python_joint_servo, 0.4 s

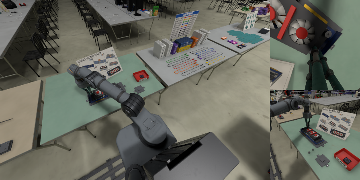R joints -14 -15 77 30 -25 87 107, 666 292 55, 0 0 -100, -97 23 0, 11. Torso joints 775. Base. Camera 2 134 800, 53 -27 -80, -46 -89 0
arm.servo_j([-0.252, -0.255, 1.344, 0.523, -0.443, 1.517, 1.869])
arm.gripper.move(0.011)
torso.move(0.775)
base.move(0.000, 0.000, 0.000)

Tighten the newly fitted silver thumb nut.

arm.servo_j([-0.259, -0.245, 1.368, 0.500, -0.442, 1.519, 2.775])
